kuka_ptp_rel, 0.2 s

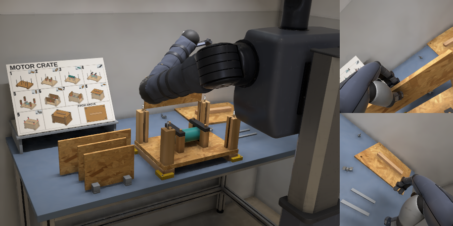R joints 36 58 -33 85 55 -59 15, 603 -439 200, 0 0 -100, 100 -1 0, 63, tips 15 8 124, 24 85 125, 6 85 125, -10 40 66, -21 39 59. L joints 62 8 -52 84 21 -90 50, 650 2 314, 9 -2 -100, -100 0 -9, 4, tips 14 -35 125, 21 -55 126, 4 -55 126, -10 -40 66, -22 -39 60. Torso joints 776. Base. Camera -696 806 737, 81 -47 -35, -49 -87 4

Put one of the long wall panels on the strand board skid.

R: GRIP(63.0)
L: PTP_REL {A1 -0.38, A2 0.10, A3 0.48, A4 0.79, A5 0.37, A6 -0.24, A7 0.43}
L: GRIP(0.0)
